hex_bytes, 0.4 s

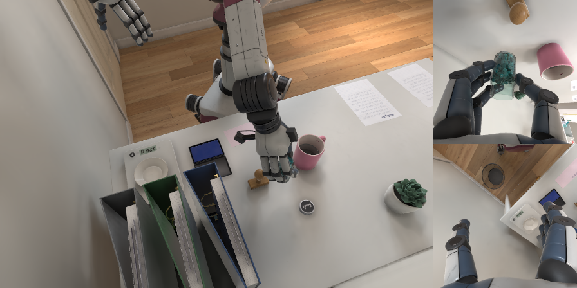R -287 380 661, 0 100 0, 89 0 -45, 126, tips 0 -75 145, 23 74 147, 0 74 147, -23 74 147. L 141 568 312, 37 90 -23, 40 7 91, 36, tips 0 26 144, 23 -25 147, 0 -28 147, -23 -7 144. Camera 729, -5 82 57, 100 6 0

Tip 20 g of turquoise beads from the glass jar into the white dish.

800800800800800800000800800800800800800800800800800800800C287595D1916994868D49800800800800800800800800800800800800
